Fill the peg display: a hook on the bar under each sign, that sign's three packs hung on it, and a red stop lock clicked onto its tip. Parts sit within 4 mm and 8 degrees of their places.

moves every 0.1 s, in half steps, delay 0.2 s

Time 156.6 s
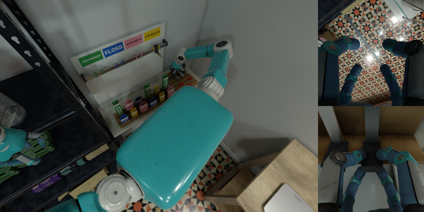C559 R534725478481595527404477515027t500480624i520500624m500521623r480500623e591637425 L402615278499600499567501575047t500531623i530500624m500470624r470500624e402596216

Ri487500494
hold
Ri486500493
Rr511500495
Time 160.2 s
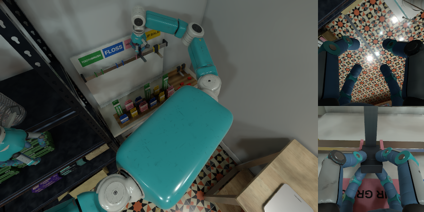C559 R469646442488598517402485516023t500482622i518500622m500518622r482500622e544617431 L402615279499600499567501575047t500531623i530500624m500470624r470500624e402595216

R494520511495498503500i488498494m501491496r509498496
R495524509495498503500t500509495i488498494m501491496r509498496
R498524506i488498494m501491496r508498496
R499522502i488498494m501491496r509498496
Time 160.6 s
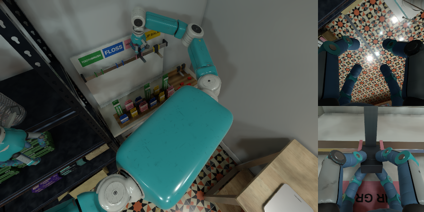C559 R468650443486598515403484516023t500482622i518500622m500518622r482500622e544619432 L402615279499600499567501575047t500531623i530500624m500470624r470500624e402595216

R498524499500500500500t500508496i488498494m501490496r509498496
R500522500i488498494m501490496r509498496
R500520500i488498494m501490496r509498497
R501510498i488498494m501490496r509498497
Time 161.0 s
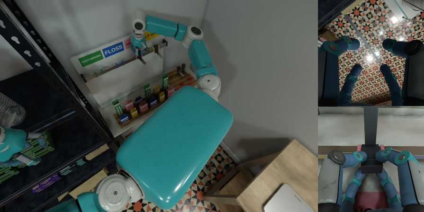C559 R468654444486598514403484516023t500482622i518500622m500519622r482500621e544622432 L402615278499600499567501575047t500531623i530500624m500470624r470500624e402595216

R501502498i488498494m501490495r509498496
Ri488498494m501490495r509498496
Ri488498494m501490495r509498496
Rt500506497i491499496m501492497r507499497
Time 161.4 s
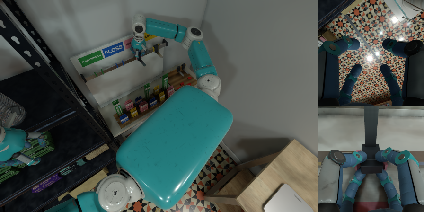C559 R468657444486598514403484516023t500482622i518500622m500519622r482500622e545623432 L402615279499600499567501575047t500531623i530500624m500470624r470500624e402595216

R503498500t500502499i497499499m500497499r502499499
R503496500t500499500i501500500m500501500r499500500
Rt500498500i502500500m500502500r498500500
Rt500497500i504500500m500503500r497500500
Rt500496500i504500500m500504500r496500500
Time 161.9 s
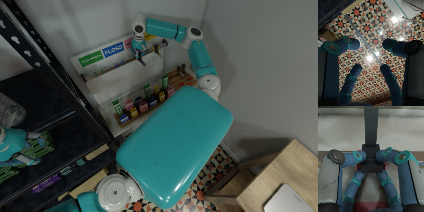C559 R468657444486598514403484516026t500481622i519500622m500520622r480500622e545623432 L402615279499600499567501575047t500531623i530500624m500470624r470500624e402595216

Rt500493501i506500501m500506501r494500501
Ri506500501m500506501
R501494498t500495501i506500501r495500501
R503478497t500495500i506500500m500505500r495500500
